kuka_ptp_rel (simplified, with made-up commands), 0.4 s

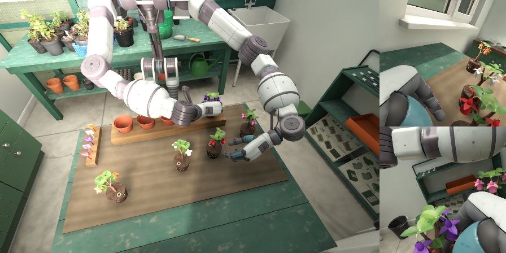R joints 75 -1 -84 65 125 -66 -19, 487 349 121, -77 8 -64, 9 100 2, 11, tips 22 36 153, 23 80 155, 9 54 93. L joints 63 49 -54 50 128 -77 -29, 733 411 102, -38 -66 -64, -87 49 1, 22, tips 21 -28 153, 22 -87 155, 9 -54 93. Torso joints 559. Base. Camera 1141 252 733, -64 -2 -76, -1 100 -1

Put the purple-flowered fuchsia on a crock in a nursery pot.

R: PTP_REL {A1 0.03, A2 4.69, A3 -1.43, A4 8.32, A5 -4.03, A6 10.91, A7 9.94}
R: GRIP(10.7)
L: PTP_REL {A1 0.06, A2 -0.12, A3 0.00, A4 -0.30, A5 0.01, A6 -0.14, A7 -0.13}
L: GRIP(22.1)
